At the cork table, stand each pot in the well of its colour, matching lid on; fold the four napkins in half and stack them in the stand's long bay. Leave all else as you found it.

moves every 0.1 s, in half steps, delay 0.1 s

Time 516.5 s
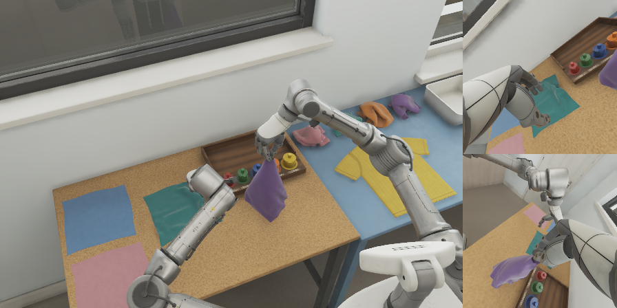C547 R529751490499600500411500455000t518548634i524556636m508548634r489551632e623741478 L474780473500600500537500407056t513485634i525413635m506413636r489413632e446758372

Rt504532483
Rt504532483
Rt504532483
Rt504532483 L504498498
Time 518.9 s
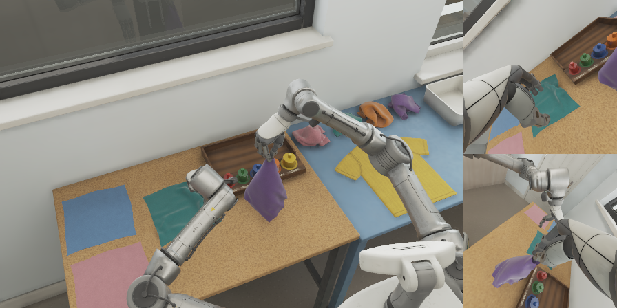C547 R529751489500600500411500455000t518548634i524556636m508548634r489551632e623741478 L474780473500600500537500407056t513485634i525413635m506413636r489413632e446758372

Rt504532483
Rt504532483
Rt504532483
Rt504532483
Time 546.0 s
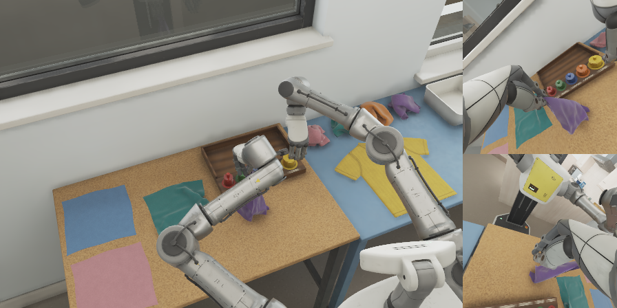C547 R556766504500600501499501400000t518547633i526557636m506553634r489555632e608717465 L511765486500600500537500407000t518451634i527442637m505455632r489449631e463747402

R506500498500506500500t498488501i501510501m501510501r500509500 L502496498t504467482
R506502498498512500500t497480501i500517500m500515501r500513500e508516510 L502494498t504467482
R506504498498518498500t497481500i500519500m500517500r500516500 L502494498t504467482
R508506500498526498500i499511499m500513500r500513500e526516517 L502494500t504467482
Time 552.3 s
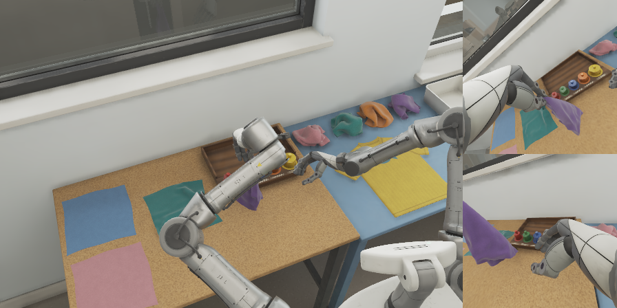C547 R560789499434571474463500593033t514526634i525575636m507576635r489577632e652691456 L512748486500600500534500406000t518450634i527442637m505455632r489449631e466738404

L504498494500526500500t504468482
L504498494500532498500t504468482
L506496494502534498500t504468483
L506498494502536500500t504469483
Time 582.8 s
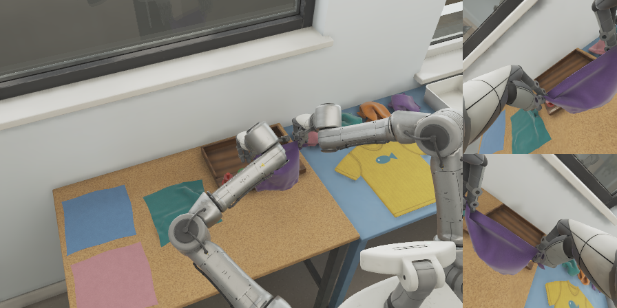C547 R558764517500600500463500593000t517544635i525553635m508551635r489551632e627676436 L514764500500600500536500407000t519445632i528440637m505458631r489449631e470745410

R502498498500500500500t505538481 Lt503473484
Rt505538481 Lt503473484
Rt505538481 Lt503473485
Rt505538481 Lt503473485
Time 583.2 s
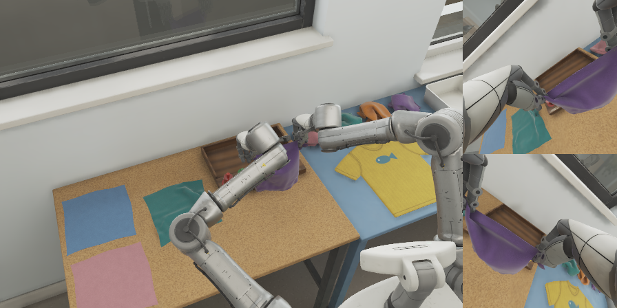C547 R558764517500600500463500593000t517544635i525553636m508551635r489551632e627676437 L514764500500600500537500407000t519445632i528440637m505458631r489449631e470745411

Rt505538481 Lt503473485
Rt505538481 Lt503473484
Rt505538481 Lt503473484
Rt505538481 Lt503473484
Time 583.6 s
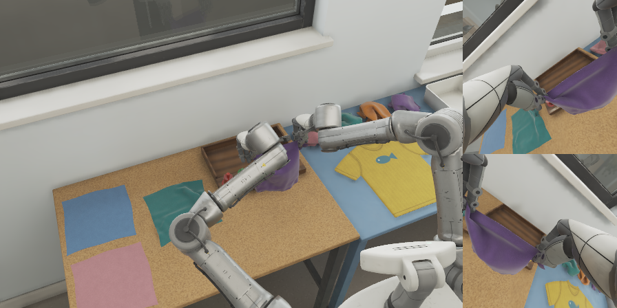C547 R558764517500600500463500593000t517544635i525553636m508551635r489551632e627676437 L514764500500600500537500407000t519445632i528440637m505458631r489449631e470745411

Rt505538481 Lt503473485
Rt505538481 Lt503473485
Rt505538481 Lt503473485
Rt505538481 Lt503473484
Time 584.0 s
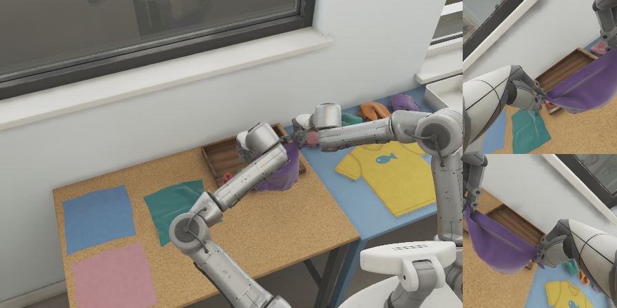C547 R558764517500600500463500593000t517544635i525553636m508551635r489551632e627676437 L514764500500600500536500407000t519445632i528439637m505458631r489449631e470745411

Rt505538481 Lt503473484
Rt505538481 Lt503473484
Rt505538481 Lt503473485
Rt505538481 Lt503474485
Rt505538481 Lt503474484
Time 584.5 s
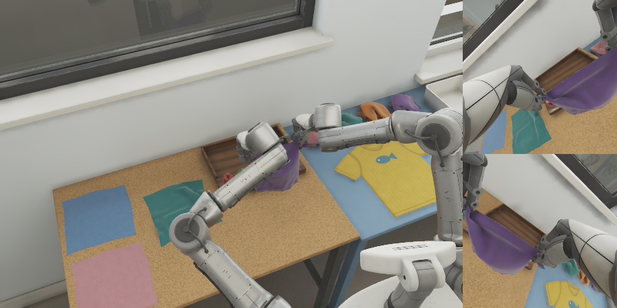C547 R558764517500600500463500593000t517544635i525553636m508551635r489551632e627676437 L514764500500600500536500407000t519445632i528439637m505458631r489449631e470745411

Rt505538481 Lt503473484
Rt505538481 Lt503473485
Rt505538481 Lt503473485
Rt505538481 Lt503473485
Rt505538481 Lt503473484
Rt505538480 Lt503473484
R502498500t505538480 L500498500t503473484
R502494502t505538481 L500494502t503473484
R500488506t505538481e515514524 L498488506t503473485
R498480510t505538481e525520535 L498480510t503473485
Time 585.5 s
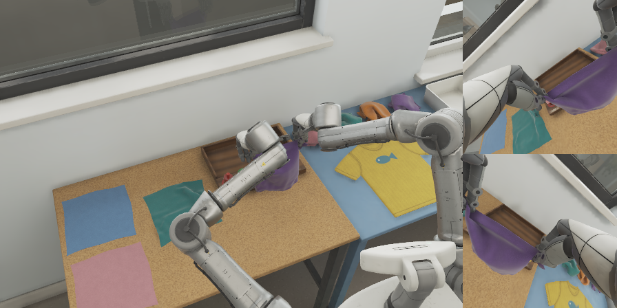C547 R557763517500600500463500593000t517544635i525553636m508551635r489551632e628676437 L514763500500600500537500407000t519445632i528440637m505458631r489449631e471744411

R498474516t505538481e527524539 L496474514t503473484
R496468520t505538480e525528541 L494466520t503473484
R493464524t505538480e519532542 L491462524502498500500t503473484
R491462528t505538481e511534542 L489462528t503473484
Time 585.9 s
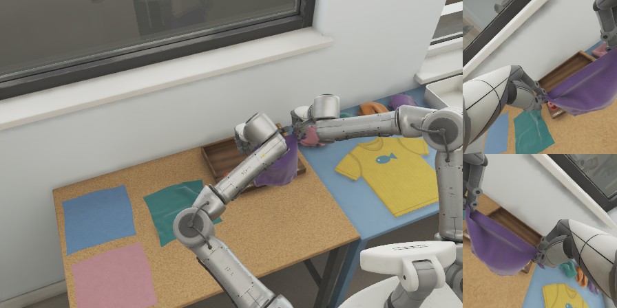C547 R556758521500600500463500593000t517544635i525553636m508551635r489551632e634680444 L513758504500600499537500407000t519445632i528440637m505458631r489449631e473741413

R491464532t505538481e503536542 L489464530t503473484
R489470536t505538481e495540540 L487470534t503473485
R487478540t505538481e481538536 L485478538t503473485
R485486544t505538480e469536531 L483486542t503473484
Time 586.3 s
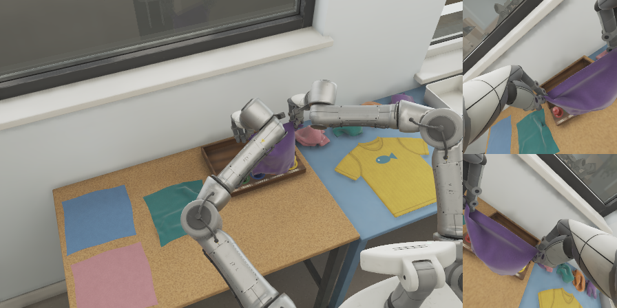C547 R554751529500600500463500593000t517544635i525553636m508551635r489551632e636687451 L510751512500600500537500407000t519445632i528440637m505458631r489449631e479737416

R483490544t505537480e461538527 L481490544t503473484
R483492544t505537481e459542527 L483494544t503473484
R485492540t505537481e459540525 L485494540t503473484
R489494534t505538481 L487494532t503473484
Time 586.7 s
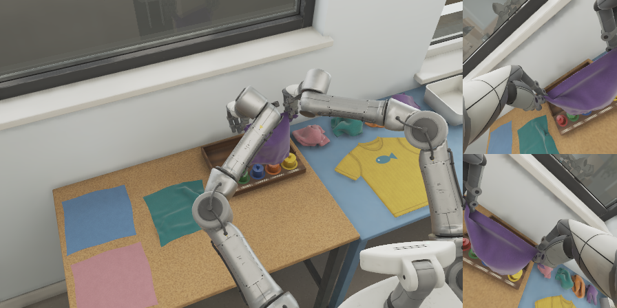C547 R550749540500600500463501593000t517544635i525553635m508551635r489551632e629694457 L506749522501600500537499407000t519445632i528440637m505458631r489449631e486735421

R493494524t505537481 L491496524t503473485
R496496516t505537481 L492496516t503473485
R496496508t505537481 L494496508t503473484
R498498502500502500500t505537481 L498498502t503473484
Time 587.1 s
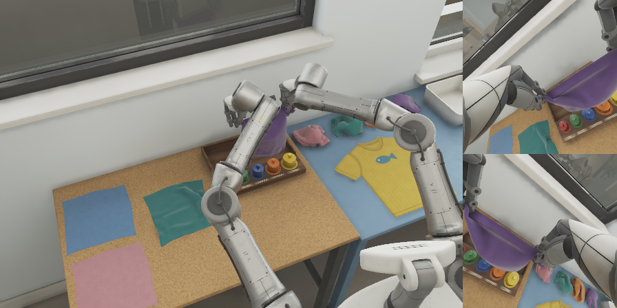C547 R548748545500600500463500593000t517544635i525553636m508551635r489551632e624699459 L504748528500600500537500407000t519445632i528440637m505458631r489449631e492733424

Rt505538481 Lt503473484
Rt505538481 Lt503473484
Rt505537481 Lt503473484
Rt505538481 Lt503473484
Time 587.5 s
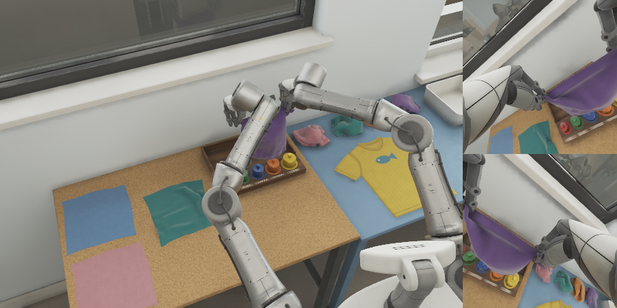C547 R548749546500600500463500593000t517544635i525553636m508551635r489551632e623700460 L504748528500600500537500407000t519445632i528440637m505458631r489449631e492733424

Rt505538481 Lt503473484
Rt505538481 Lt503473484
Rt505538481 Lt503473484
Rt505538481 Lt503473484
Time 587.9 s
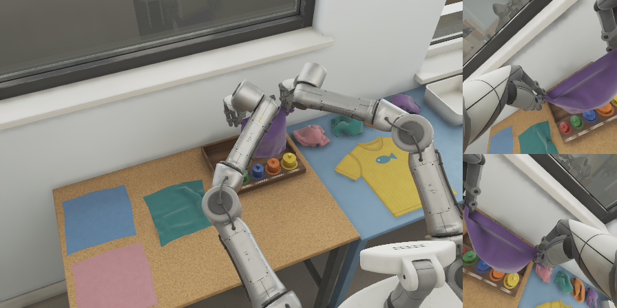C547 R548748546500600500463500593000t517544635i525553636m508551635r489551632e623700460 L504748528500600500537500407000t519445632i528440637m505458631r489449631e492733424

Rt505537481 Lt503473484 B502500500
Rt505537481 Lt503473484 B508500500
Rt505538481 Lt503473484 B518500500
Rt505538481 Lt503473484 B529500500
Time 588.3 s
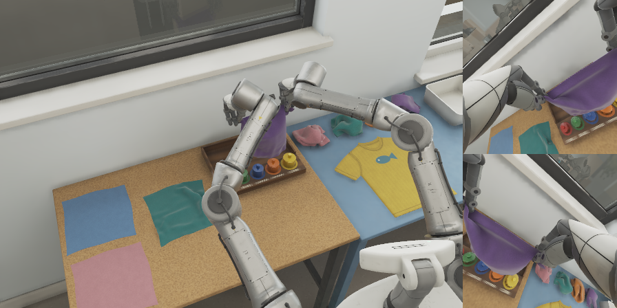C547 R547748547500600500463500593000t517544635i525553636m508551635r489551632e622700461 L504748530500600501537501407000t519445632i528440637m505458631r489449631e492733426

Rt505538481 Lt503473484 B536500500
Rt505538481 Lt503473484 B540500500
Rt505537481 L500496496t503473484 B540500500
Rt505537481 Lt503473484 B536499500
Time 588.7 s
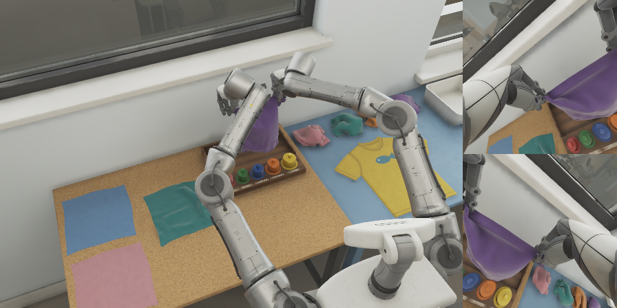C547 R541749563500600499463501593000t517544635i525553636m508551635r489551632e616700475 L497749546500600500537500407000t519445632i528440637m505458631r489449631e487733439

Rt505538481 Lt503473484 B528499501
Rt505538481 Lt503473484 B518500501
Rt505538481 Lt503473484 B508500500
Rt505537481 Lt503473485
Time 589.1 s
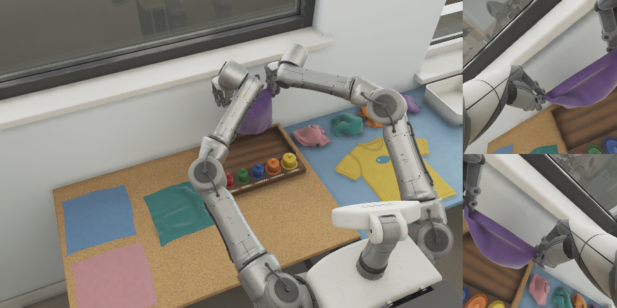C547 R537749573500600499463501593000t517544635i525553636m508551635r489551632e613699486 L493749555500600500537500407000t519445632i528440637m505458631r489449631e482733450

Rt505537481 Lt503473485
Rt505538481 Lt503473484
Rt505538481 Lt503473484
Rt505538481 Lt503473484
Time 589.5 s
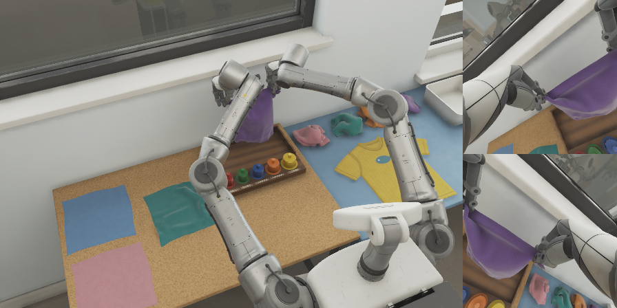C547 R537748572500600500463500593000t517544635i525553636m508551635r489551632e612700486 L494748555500600501537500407000t519445632i528440637m505458631r489449631e482733451

Rt505537481 Lt503473484
Rt505537481 Lt503473484
Rt505538481 Lt503473484
Rt505538481 Lt503473484
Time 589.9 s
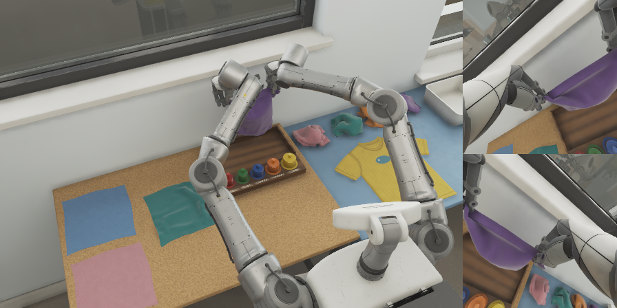C547 R537748572500600500463500593000t517544635i525553636m508551635r489551632e612700487 L494748555500600500537500407000t519445632i528440637m505458631r489449631e482733451

Rt505538481 Lt503473484
Rt505537481 Lt503473484
R502498496t505537481 Lt503473484
Rt505538481 Lt503473484
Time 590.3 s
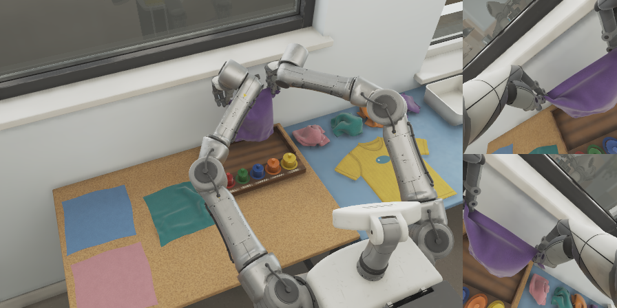C547 R537749572500600500463500593000t517544635i525553636m508551635r489551632e612700487 L494748555500600500537500407000t519445632i528440637m505458631r489449631e482733451

Rt505538481 Lt503473484
Rt505538481 Lt503473484
Rt505537481 Lt503473484
Rt505537481 Lt503473484
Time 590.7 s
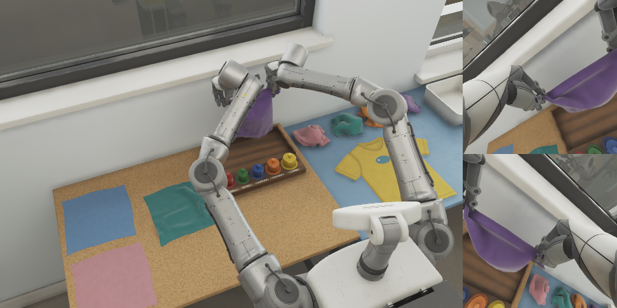C547 R537748572500600500463500593000t517544635i525553636m508551635r489551632e612700487 L494748555500600500537500407000t519445632i528440637m505458631r489449631e482733451

Rt505538481 Lt503473484
Rt505538481 Lt503473484
Rt505538481 Lt503473484
Rt505537481 Lt503473484
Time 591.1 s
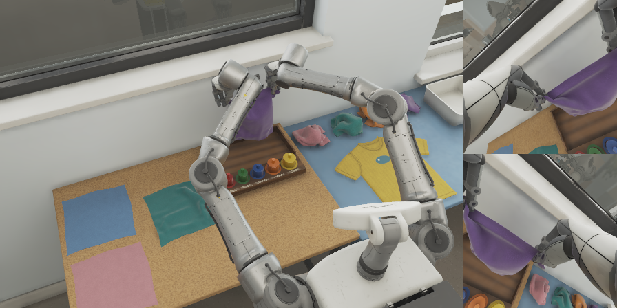C547 R537749572500600500463500593000t517544635i525553636m508551635r489551632e612700487 L494748555500600500537500407000t519445632i528440637m505458631r489449631e482733451

Rt505537481 Lt503473484
Rt505538481 Lt503473484
Rt505538481 Lt503473484
Rt505538481 Lt503473484
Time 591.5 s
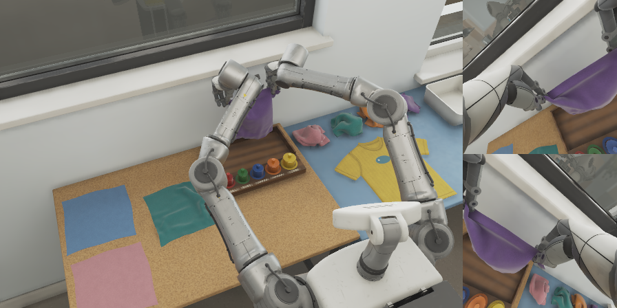C547 R537749572500600500463500593000t517544635i525553636m508551635r489551632e612700487 L494748555500600500537500407000t519445632i528440637m505458631r489449631e482733451

Rt505537481 Lt503473484
Rt505537481 Lt503473484
Rt505538481 Lt503473484
Rt505538481 Lt503473484
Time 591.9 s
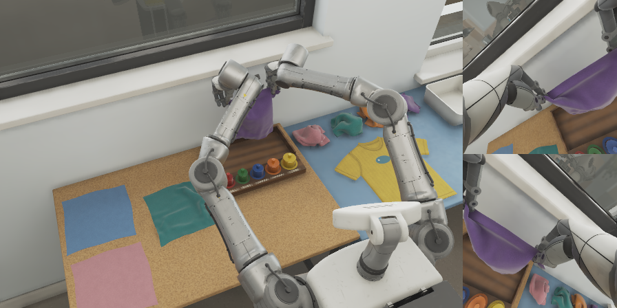C547 R537749572500600500463500593000t517544635i525553636m508551635r489551632e612700487 L494748555500600500537500407000t519445632i528440637m505458631r489449631e482733451

Rt505538481 Lt503473484
Rt505537481 Lt503473484
Rt505537481 Lt503473484
Rt505538481 Lt503473484
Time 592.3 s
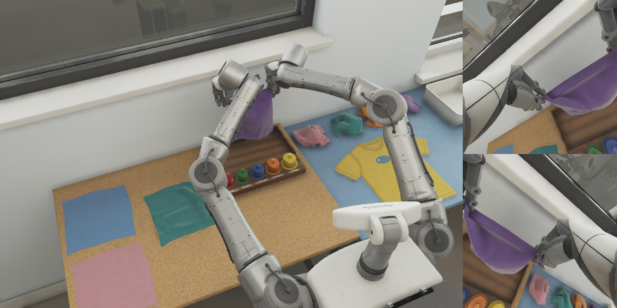C547 R537749572500600500463500593000t517544635i525553636m508551635r489551632e612700487 L494748555500600500537500407000t519445632i528440637m505458631r489449631e482733451

Rt505538481 Lt503473484
Rt505538481 Lt503473484
Rt505537481 Lt503473484
Rt505537481 Lt503473484
Rt505538481 L502500496500502500500t503473484
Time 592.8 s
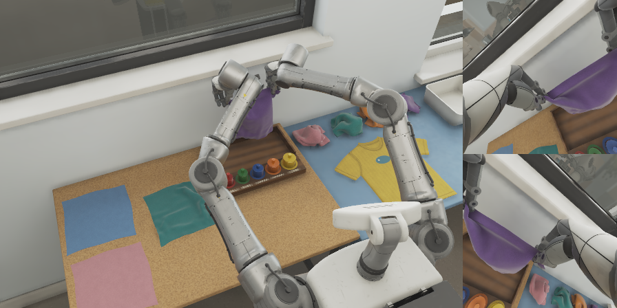C547 R537749572500600500463500593000t517544635i525553636m508551635r489551632e612700487 L494748555500600500537500407000t519445632i528440637m505458631r489449631e482733451

R502502496t505538481 Lt503473484
R502504496t505538481 L500502496500504500500t503473484
R502506498t505537481 L500506496500508502500t503473484
R502508496t505537481 L502508496500510502500t503473484
